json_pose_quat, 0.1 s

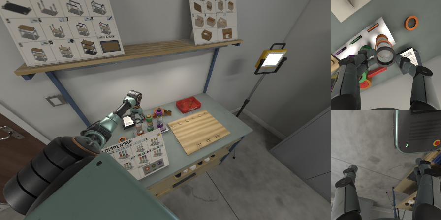R 73 -277 641, 14 -4 -99, 5 100 -4, 126, tips 0 -75 146, 12 74 147, -12 74 147. L 462 560 1047, -5 10 -99, -47 88 11, 42, tips 0 30 145, 12 -30 147, -12 -30 146. Base. Head 35 43. Camera 118 50 1699, 60 42 -69, 57 -82 0
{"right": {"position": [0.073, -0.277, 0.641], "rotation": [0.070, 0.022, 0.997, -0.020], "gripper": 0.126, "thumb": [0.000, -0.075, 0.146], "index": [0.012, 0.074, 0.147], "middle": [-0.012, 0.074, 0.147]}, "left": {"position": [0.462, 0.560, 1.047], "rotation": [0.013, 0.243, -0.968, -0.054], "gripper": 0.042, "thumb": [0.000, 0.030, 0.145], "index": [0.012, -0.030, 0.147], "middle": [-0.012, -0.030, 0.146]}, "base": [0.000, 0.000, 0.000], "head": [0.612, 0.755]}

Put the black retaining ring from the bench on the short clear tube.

{"right": {"position": [0.074, -0.277, 0.641]}, "left": {"position": [0.461, 0.560, 1.039], "rotation": [0.019, 0.243, -0.969, -0.052], "gripper": 0.028, "thumb": [0.000, 0.016, 0.141], "index": [0.012, -0.018, 0.143], "middle": [-0.012, -0.018, 0.144]}, "head": [0.610, 0.755]}
